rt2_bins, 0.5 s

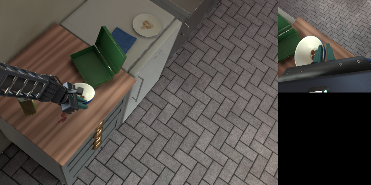R 759 3 129, 44 -43 -79, -66 -75 4, 13. Camera 363 -348 1326, 43 15 -89, 58 -80 14

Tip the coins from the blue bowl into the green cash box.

0 211 157 129 116 157 155 255
